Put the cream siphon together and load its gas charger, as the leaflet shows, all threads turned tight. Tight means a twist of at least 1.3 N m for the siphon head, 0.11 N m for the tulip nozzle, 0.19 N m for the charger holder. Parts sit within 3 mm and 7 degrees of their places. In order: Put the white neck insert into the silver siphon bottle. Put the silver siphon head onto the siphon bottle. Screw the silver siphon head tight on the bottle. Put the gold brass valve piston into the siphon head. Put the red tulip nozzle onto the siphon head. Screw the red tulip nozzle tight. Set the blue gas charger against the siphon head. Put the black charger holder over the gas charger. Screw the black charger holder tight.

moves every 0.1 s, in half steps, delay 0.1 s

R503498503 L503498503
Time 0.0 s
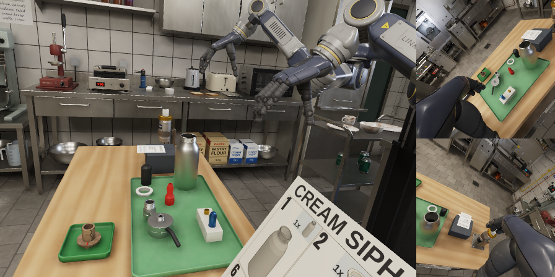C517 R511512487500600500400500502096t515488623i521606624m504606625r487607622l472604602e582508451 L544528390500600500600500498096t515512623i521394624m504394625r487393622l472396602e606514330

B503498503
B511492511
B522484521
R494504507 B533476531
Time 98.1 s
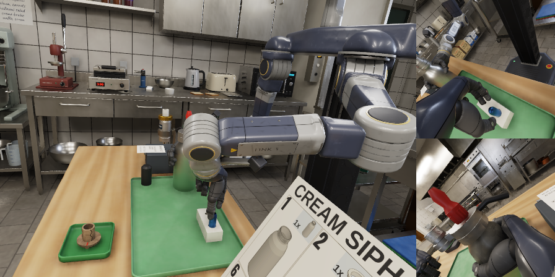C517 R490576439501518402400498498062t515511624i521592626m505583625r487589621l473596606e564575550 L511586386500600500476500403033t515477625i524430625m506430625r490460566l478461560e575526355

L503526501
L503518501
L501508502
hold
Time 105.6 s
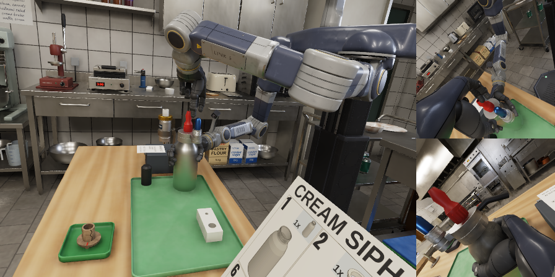C517 R490576439501518402400498498062t516511624i521593626m505583624r487589621l473596607e564575551 L493536433500600508490508401045t515483624i524423625m506423625r490460566l479461560e551504366

Re496496501 L437522521498412501500e514476491
L441530520498410501500e509462497
L451532518498414501500e504446505
L459532517498420501500e493422522
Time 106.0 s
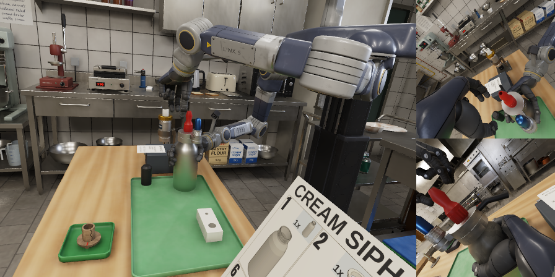C517 R490576439501518402400498498062t516511624i521593626m505583624r487589621l473596606e564575551 L480540437498600505552506415048t515484624i524422625m506422625r490460566l479461560e554498364

L464534513498426501500e483418536
L468534512498428501500e473432548
L470536511500428500500e461470551
L468540512500424500500e449520547
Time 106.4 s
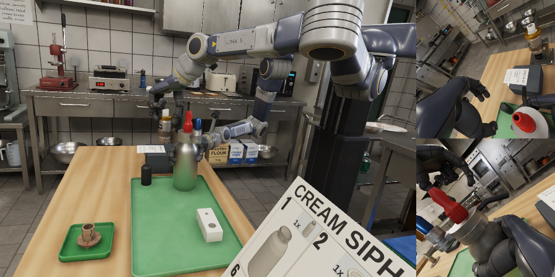C517 R490576439501518402400498498062t516511624i521593626m505583624r487589621l473596606e563575551 L471547440496600502590504456048t515484624i524422625m506422625r490460566l479461560e550482371

L467544510497418499500e438540557
L467548510497414499500e433534578
L470554511497410499500e435528595
L474560510499408498500e438540604
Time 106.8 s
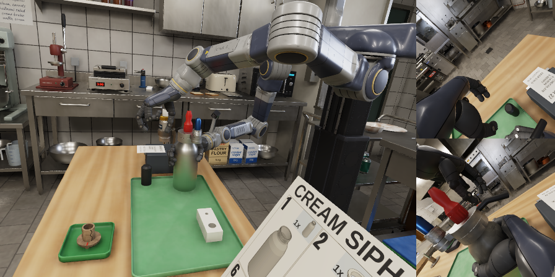C517 R490576439501518402400498498062t516511624i521593626m505583624r487589621l473596606e564575551 L464557442498600500599502515048t515484624i524422625m506422625r490460566l479461560e538487384

L477564508499408498500e448552607
L482570504499408498500e457566610
L486572503499410498500e470570614
L492570503500422500500
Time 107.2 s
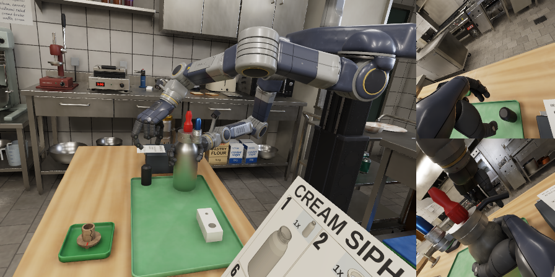C517 R490576439501518402400498498062t516511624i521593626m505583624r487589621l473596607e564575551 L459570443500600500566500575048t515484624i524422625m506422625r490460566l479461560e527497406

L497562503500438500500
L502542499500462500500
L504516499498486501500
hold
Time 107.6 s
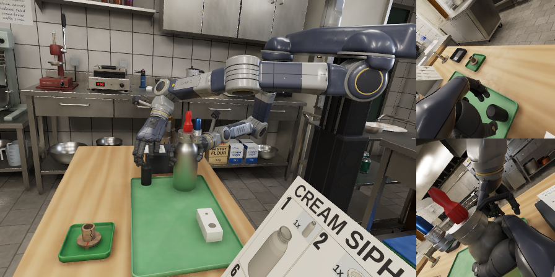C517 R490576439501518402400498498062t516511624i521593626m505583624r487589621l473596607e564575550 L457583444500600500525500597048t515484624i524422625m506422625r490460566l479461560e525510425

L502498499500500500500
hold
hold
L505514496
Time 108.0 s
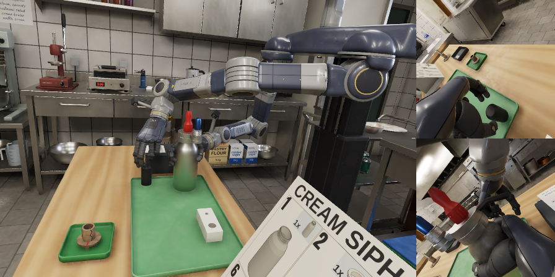C517 R490576439501518402400498498062t516511624i521593626m505583624r487589621l473596606e564575551 L457584444500600500524500597048t515484624i524422625m506422625r490460566l479461560e525511426

L508528493
L507532495
L504528499
L502516499
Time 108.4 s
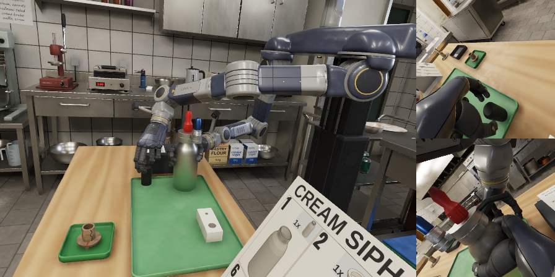C517 R490576439501518402400498498062t516511624i521593626m505583624r487589621l473596606e564575551 L458589443500600500524500597048t515484624i524422625m506422625r490460566l479461560e525514425

hold
hold
Lt500496500i500504500m500504500
Lt500488500i500512500m500512500
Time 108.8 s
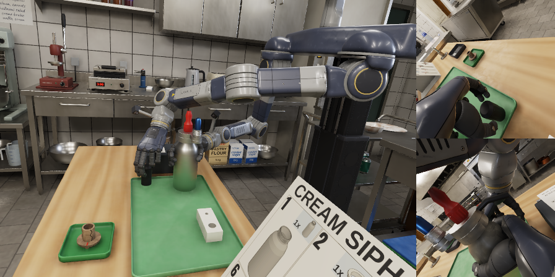C517 R490576439501518402400498498062t516511624i521593626m505583624r487589621l473596606e564575551 L458591443500600500524500597048t515484624i524422625m506422625r490460566l479461560e525515426

hold
Lt501493499i499503499m500503499l500500499
Lt502484496i499507498m500506497r500500497l500500497
Lt503473491i498513496m499511495l501500497
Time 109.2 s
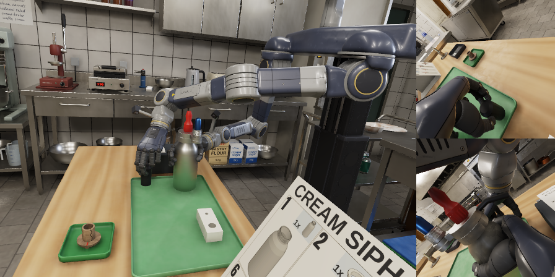C517 R490576439501518402400498498062t516511624i521593626m505583624r487589621l473596606e564575551 L458591443500600500524500597029t515475624i524431625m506432625r490460566l478461559e525515426

Lt502474491i498515496m499512496r500500497
Lt502474491i498516496m500513496r500500497l501499498
Ll501499498
Lr500500497l500500498
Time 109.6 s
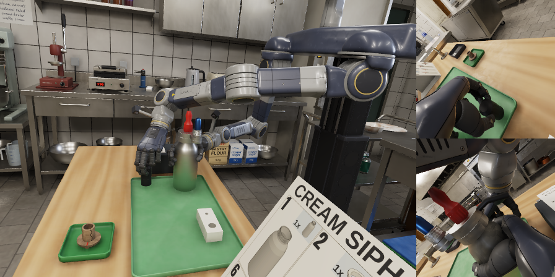C517 R490576439501518402400498498062t516511624i521593626m505583624r487589621l473596606e564575551 L458591443500600500524500597025t515472623i524431625m506433624r490460562l479460556e525515426

Lr500500497l500500498
Lt502476492i498513496m499511496l500500498
Lt502478493i498512497m499509497r500499498l500499498
Lt502480494i498511497l500499498
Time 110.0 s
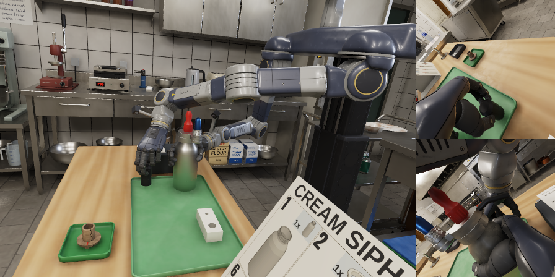C517 R490576439501518402400498498062t516511624i521593626m505583624r487589621l473596606e564575551 L458591443500600500524500597025t515472624i524432625m506433625r490460558l479460553e525515426

L504498499t502481494m500508497
Lt502482494i498510497r499499499l500499499
Lt502482495
Li498511497r500499499
Lt502479494i498512497m500509497r500498499
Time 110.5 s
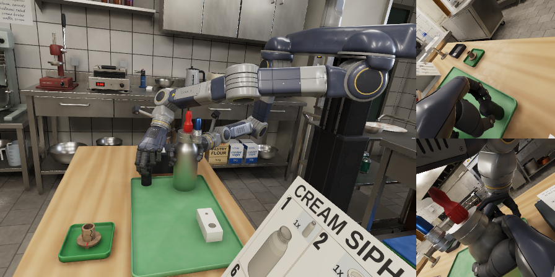C517 R490576439501518402400498498062t516511624i521593626m505583624r487589621l473596606e564575551 L458591443500600500524500597025t515473624i524432625m506433625r490458557l478458551e525515426

L502482499500506500500t502478493
L504456499500516500500e497460469
L505428496500530500500t502479493
L509408497500548500500
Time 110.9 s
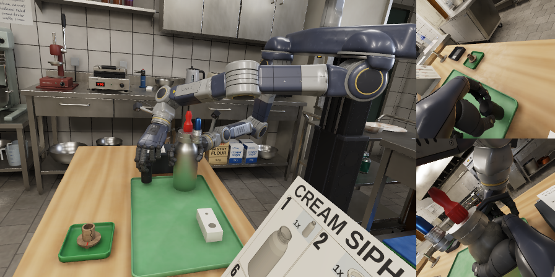C517 R490576439501518402400498498062t516511624i521593626m505583624r487589621l473596607e564575551 L458586443500600500529500596025t515472624i524432625m506433625r490457556l478458551e525511422

L515396494500560500500
L521394494502568499500t502480494e527416407
L529398491500574500500e540416406
L537400491500576500500
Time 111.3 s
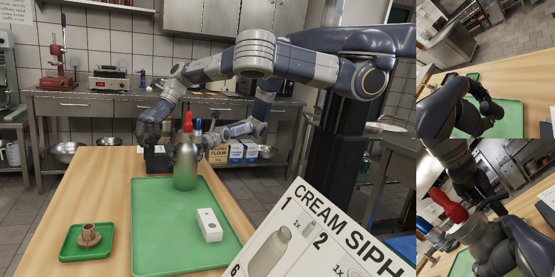C517 R490576439501518402400498498062t516511624i521593626m505583624r487589621l473596606e563575551 L461565442500600500567500574025t515472624i524431625m506433625r490457556l478458551e528494404

L547404489501578497500
Ri500492501m499499500l502491503 L555408486501580497500t501481494i499511497m500508497e573452405
L563416485502578499500e577484403
L570424483502576499500e576516406
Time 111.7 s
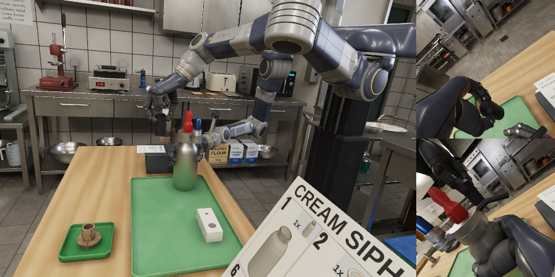C517 R490576439501518402400498498062t516511624i521593626m505583624r487589621l473596607e563575551 L470544440500600499597500524025t515472624i524432625m506433625r490457556l478458551e542480382

L578434480502572499500e572540413
L585444477502568499500e568552426
L580462479501556497500e558550442
L564482483501540497500e546534462
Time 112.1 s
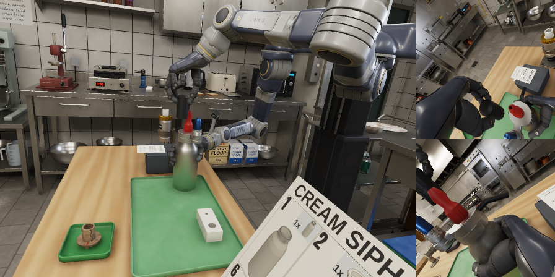C517 R490576439501518402400498498062t516511624i521592626m504584625r487589621l474596607e564575551 L487529435499600499595501470025t514472624i525432625m506433625r490457556l478458551e558486364

L540496492501524497500
Ri499492501m500498500l500492503 L516500498
hold
hold
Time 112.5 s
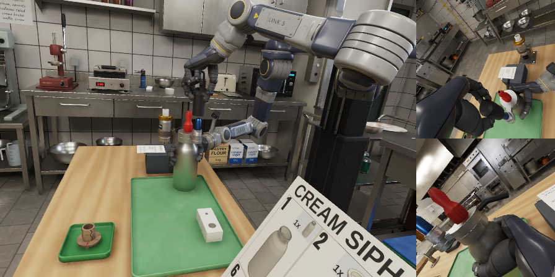C517 R490576439501518402400498498062t516511624i521592626m504584625r487589621l473596606e563575551 L496527433500600500587500451025t514472624i525432625m506433625r490457556l478458551e565491358

hold
hold
hold
L501500504
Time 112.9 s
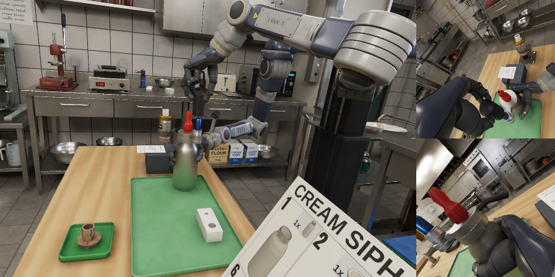C517 R490576439501518402400498498062t516511624i521592626m504584625r487589621l473597606e564575551 L496527433500600500587500452025t514472624i525432625m506433625r490457556l478458551e565491358

hold
hold
hold
L504504499
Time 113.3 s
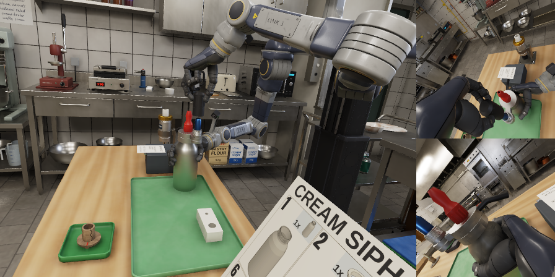C517 R490576439501518402400498498062t516511624i521592626m504584625r487589621l473597606e564575551 L496527433500600500587500452025t514472624i525432625m506433625r490457556l478458551e565491358

L506510498
L504516499
L502520499t503481494i498511497
L502530499
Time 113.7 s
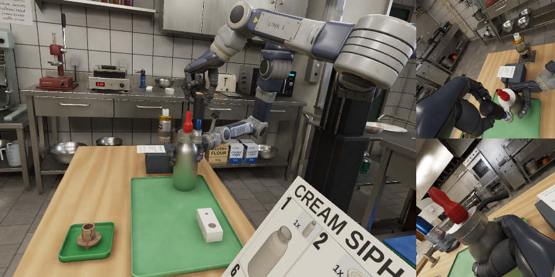C517 R490576439501518402400498498062t515511624i521592626m504584625r487589621l473597606e564575551 L497530433500600500587500452025t514472624i525432625m506433625r490457556l478458551e565492358

L501536502
L501540502
L503538501e501516497
L502530499e503512497
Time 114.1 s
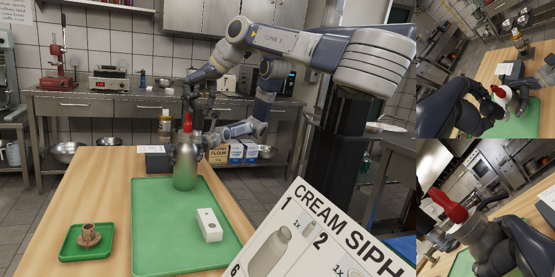C517 R490576439501518402400498498062t516511624i521592626m504584625r487589621l473597606e564575551 L497538433500600500587500452025t515472624i524432625m506433625r490457556l478458551e565497357

L503520501e500506500
L501510502500506500500
L501502502500514500500
L501502502500532500500
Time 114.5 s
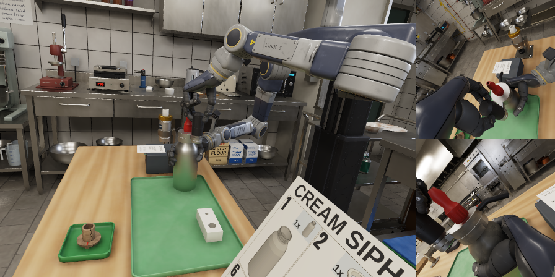C517 R490576439501518402400498498062t515511624i521592626m504584625r487589621l473597606e564575551 L497542433500600500586500449025t515473624i524432625m506433624r490457556l478458551e566498357

L501502502500552500500t502479494i498512497
L499500503500568500500
L499500503500580500500e468538518
L500500504500586500500
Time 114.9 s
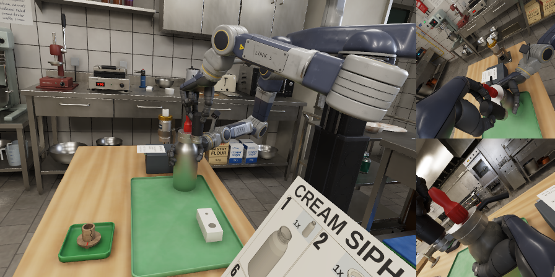C517 R490576439501518402400498498062t515511624i521592626m504584625r487589621l473597606e563575551 L496542433500600500558500419025t515473624i524432625m506433624r490457556l478458551e564506357

L500500504500588500500
Ri499492501m501498499l500490503 L500500504500588500500e441512543
L501500504500586500500t501480494i498511497m500507498
Rm501498500l500493503 L501500504500586500500
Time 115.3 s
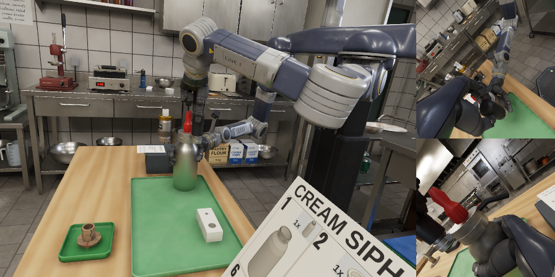C517 R490576439501518402400498498062t515511624i521592626m505584624r487589621l473595607e564575551 L496542433500600499497499400025t516473624i524432625m506433624r490457556l478458551e554511364

Ri499491501l500491503 L503500503502586499500e439488559
L503500503499576498500t500481494
Rl500493503 L503500501499564498500t500485496i499508498m500505499e460472547
Rl500490503 L503500501500542500500t500495499i500503500m500502500
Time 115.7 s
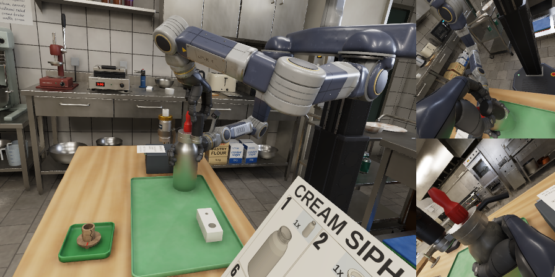C517 R490576439501518402400498498062t515511624i521592626m505583625r487589621l473595607e564575551 L496542433500600500442500418025t515473624i524432625m506433625r490457556l478458551e542509375

Ri499492501l501488504 L503500501500520500500t500501500i500499500m500499500e490482512
Rt500525497l501493503 L503500501500504500500t500502500i500498500m500498500
Rl501489504 L503500501500490500500t500503500i500497500m500496500e504486494
Rl501490504 L502500499500470500500t500503500i500496500m500496500e517492477
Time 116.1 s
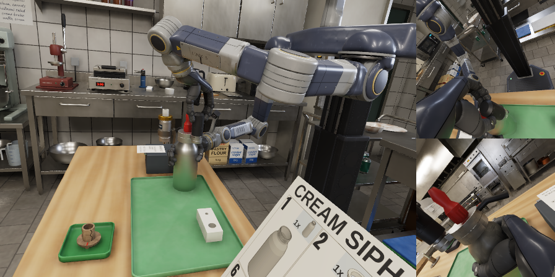C517 R490576439501518402400498498061t516511624i521592626m505583625r487589621l473597606e564575551 L496542433500600500433500426030t516476624i524430625m506431625r490457556l478458551e539505379

L502498499500448500500i500498500
L502498499500422500500t500502500r500502502l500501502
Rt497524497l501489504 L502498499500402500500m500499500r500503504l500501503
L502498499501396502500
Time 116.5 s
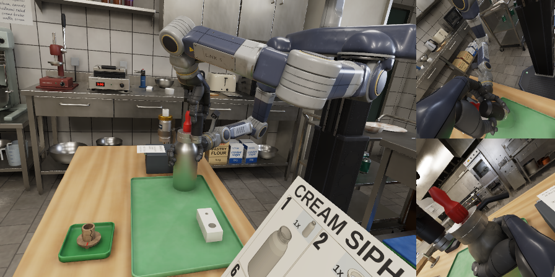C517 R490576439501518402400498498061t517512624i521592626m505583625r487589621l473597606e564575551 L496542433500600499474499404036t515478624i524427625m506428625r490458557l478459552e546505371

L503498501501396502500t500501500m500499500r500501506l501502503e572482446
L501498502501398502500l501502503
L501500502501402502500r500500504l501501503e553446472
L503500501501410502500r500500502l501501502
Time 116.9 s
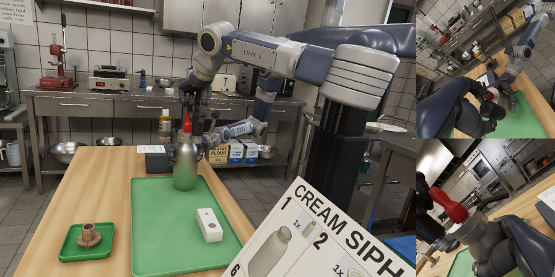C517 R490576439501518402400498498061t516511624i521592626m505583625r487589621l473596607e563575551 L496542433500600499549499413037t515479624i524427625m506427625r490460564l479461556e561502359

L503498501501418502500r500500502l500500502
L501500502502420499500e500462506
L500500500502418499500l500500501e476506511
L500498500500416500500l500500501e457510522
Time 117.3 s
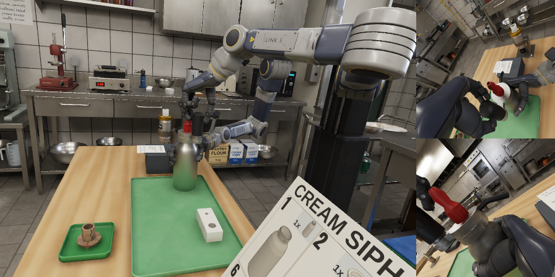C517 R490576439501518402400498498061t516511624i521592626m505583625r487589621l473596607e563575551 L496542433501600500591499459037t515479624i524427625m506427625r490460566l479461558e566489358

L500498500500410500500
L501498502498404501500
L501500502498398501500
L500498500498394501500e421472585
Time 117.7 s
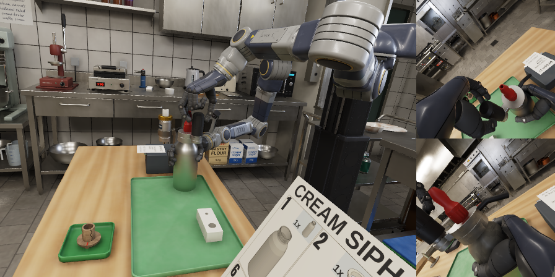C517 R490576439501518402400498498061t516511624i521592626m505583625r487589621l473596607e563575551 L496542433500600500597500526037t515479624i524427625m506427625r490460566l478461559e555487365

L502500499499394498500
L504500500499394498500e437484589
L504500500497404499500e454474583
L504498500497422499500e474464567
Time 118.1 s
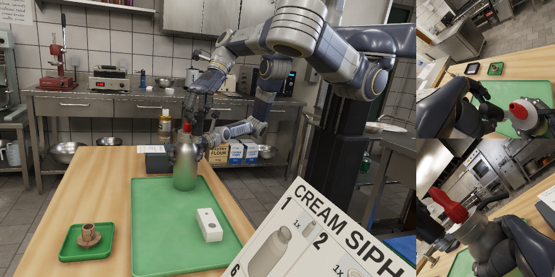C517 R490576439501518402400498498061t516511624i521592626m505583625r487589621l473596607e563575551 L496542433499600501550500587038t515480624i524427625m506427625r490460566l478461559e540483383

L504498500499446498500t500495500i500505500m500505500
L502498499499470498500
L504500499499486498500i500505500m500505500e495500510
Li500501500m500501500
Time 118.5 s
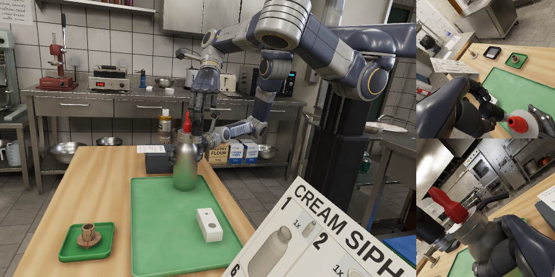C517 R490576439501518402400498498061t516511624i521592626m505583625r487589621l473596607e563575551 L496542433500600500517500599030t515477624i524432625m506431625r490460566l478461559e536479392

Lt501488497i499505498m500504498r500500498l501499499
Rt497524498m499499499l502490503 Lt502476493i498510497m500509496r500500497l501500497
Lt503470490i498513496m500512495r500500497l501500497
L502498499500502500500t503472490r500500497
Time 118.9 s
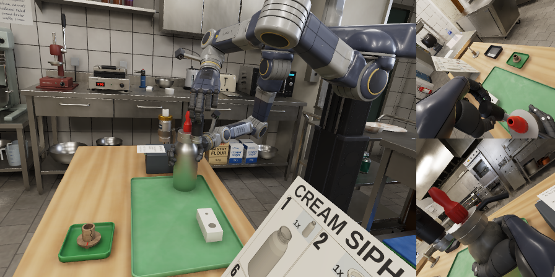C517 R490576439501518402400498498062t516511624i521592626m505583625r487589621l473597606e564575551 L496542433500600500516500599026t515474624i523434625m506433624r490460564l479461557e536478393

L502498499500506500500t503471490i498514496m500514495r500500497l500500498
L502498499501522502500t503472490r500500497l500500498
L502500499501542502500t503473491m499513496r500500497l500499498
L501500497500566500500t502475492i499512497m499511496r500499497l501499498e530486459
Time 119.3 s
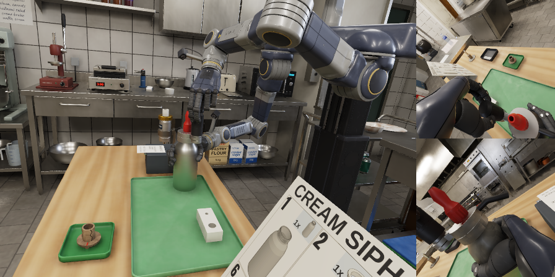C517 R489576439501518402400498498062t516510624i521591626m505583624r487589621l473597606e564575550 L496542433500600500528500596025t516474624i523434625m506434624r490460560l479461554e537478392

L502500499501588497500t501478493i499510497m500509497l500499498e540504434
Rt496526497 L502500499500602500500t501480494i499508497m501507497r500499498l500499498
L502500499501606502500t500483495i499507498m500506498
L502500499500604500500t500484496r499499499l500499499
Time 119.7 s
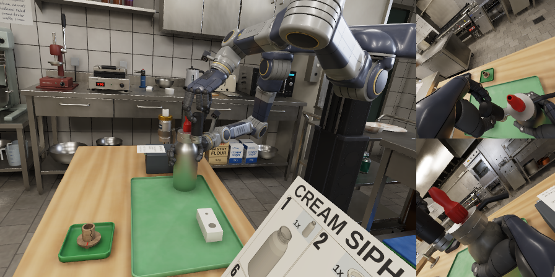C517 R489576439501518402400498499062t516510624i521591626m505583624r487589621l473597606e564575550 L496542433500600500582500558025t516474624i524434625m506434625r490459557l479459552e545478379

L501500502502602499500e573542420
L501500502502598499500t500482495i499509498m500507497r500499499
L501500502501592502500t500481494m500508497r500498499e556548449
L500500500503588501500t500480494
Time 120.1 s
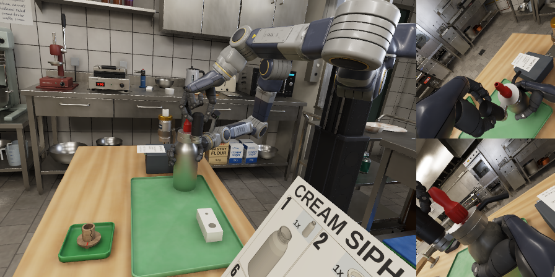C517 R490576439501518402400498499062t516510624i521591626m505583624r487589621l473597606e564575551 L496542433501600499599499486025t516474624i524434625m506434624r490458556l478458551e560486362

L500500500502586499500
L500500500502584499500
L501500502502588499500t499480494e481582505
Rt495525497i500493501 L501500502502594499500
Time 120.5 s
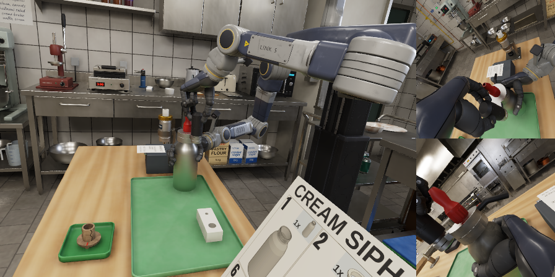C517 R489576439501518402400498499062t516510624i521591626m505583624r487589621l473597606e564575550 L496542433500600499571499429025t516474624i524434625m506434624r490457556l478458551e565499357

L501500502502600499500
L501500502500604500500
L503500503499608498500e425504558
L503500503499608498500e424482565
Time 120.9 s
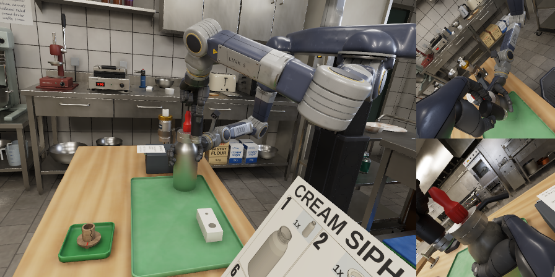C517 R489576439501518402400498499062t516511624i521591626m505583624r487589621l473597606e564575550 L496542433499600499503499400025t516474624i524434625m506434625r490457556l478458551e555511363

L501500504501600497500
L501500502501582497500e444480561
L503500501499560498500t499489497i499506498m500505498e460474547
L503500501497536499500t500498500i500501500m500501500e478476527
